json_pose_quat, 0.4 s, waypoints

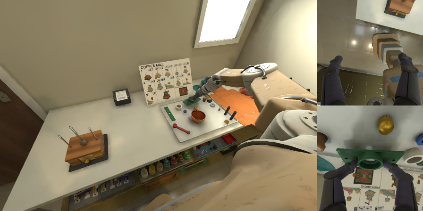R 484 -653 55, 52 -3 -85, 4 100 0, 51, tips 0 -34 145, 0 34 146. L 317 297 438, 0 0 -100, 0 -100 0, 126, tips 0 75 146, 0 -74 147. Base. Head -36 42. Camera 88 -52 593, 60 -43 -67, -58 -81 0
{"right": {"position": [0.484, -0.653, 0.055], "rotation": [0.270, 0.020, 0.963, -0.007], "gripper": 0.051, "thumb": [0.000, -0.034, 0.145], "index": [0.000, 0.034, 0.146]}, "left": {"position": [0.317, 0.297, 0.438], "rotation": [0.001, -1.000, 0.000, 0.001], "gripper": 0.126, "thumb": [0.000, 0.075, 0.146], "index": [0.000, -0.074, 0.147]}, "base": [0.000, 0.000, 0.000], "head": [-0.623, 0.729]}

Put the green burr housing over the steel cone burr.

{"right": {"position": [0.484, -0.558, 0.104], "rotation": [0.270, 0.043, 0.962, -0.014], "gripper": 0.036, "thumb": [0.000, -0.007, 0.137], "index": [0.000, -0.004, 0.133]}}
